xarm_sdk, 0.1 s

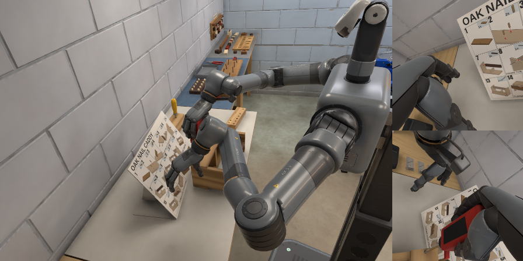R 523 153 302, 5 9 -99, 35 93 11, 32, tips -1 19 121, 25 63 123, 6 72 124, -14 68 121. L 481 319 231, 1 0 -100, -65 -76 0, 96, tips 16 10 123, 29 -102 125, 6 -104 124, -18 -104 121. Base. Camera 53 839 892, 47 -68 -57, -85 -52 -8
right.set_servo_cartesian([522.8, 153.0, 302.1, 173.9, 1.0, 159.2])
right.set_gripper_position(288)
right.move_thumb(-0.9, 18.6, 120.6)
right.move_index(25.0, 63.1, 123.0)
right.move_middle(5.6, 72.0, 124.3)
right.move_ring(-14.4, 67.9, 121.3)
left.set_servo_cartesian([480.9, 319.2, 231.4, -179.8, -0.2, -40.2])
left.set_gripper_position(850)
left.move_thumb(16.5, 9.8, 122.5)
left.move_index(28.6, -101.7, 124.9)
left.move_middle(5.6, -103.5, 124.1)
left.move_ring(-17.7, -103.7, 120.9)
base.move(0.0, 0.0, 0.0)

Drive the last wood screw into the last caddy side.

right.set_servo_cartesian([524.4, 152.2, 291.5, 174.6, 0.6, 158.5])
right.set_gripper_position(154)
right.move_thumb(20.2, 71.5, 97.7)
right.move_index(23.0, 40.2, 112.9)
right.move_middle(5.6, 52.3, 117.5)
right.move_ring(-13.5, 59.0, 118.7)
left.set_servo_cartesian([482.8, 319.7, 230.3, -179.9, -0.2, -40.2])
left.set_gripper_position(849)
left.move_thumb(16.6, 10.0, 122.5)
left.move_index(28.3, -102.9, 124.8)
left.move_middle(5.6, -103.7, 124.0)
left.move_ring(-17.9, -103.8, 120.8)
